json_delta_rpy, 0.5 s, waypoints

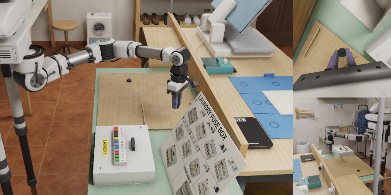R 836 -3 136, 2 0 -100, -62 -79 -1, 23. Base. Camera 555 -1221 881, 11 86 -50, 99 -10 4

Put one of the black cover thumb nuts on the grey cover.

{"arm": {"position": {"x": -68.0, "y": -26.8, "z": -1.2}, "rotation": {"roll": -0.7, "pitch": 0.5, "yaw": 47.6}, "grip": 0.00}, "base": {"forward": -0.1, "left": 0.0, "turn_left": 0.0}}
